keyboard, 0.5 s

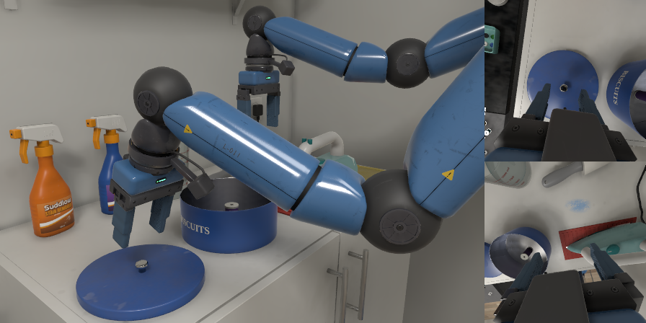R 39 164 927, 0 100 0, 65 0 76, 94. L -160 264 571, -26 94 23, 65 0 76, 56. Camera 1217, 0 26 96, 100 1 0

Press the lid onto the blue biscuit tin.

L> f6
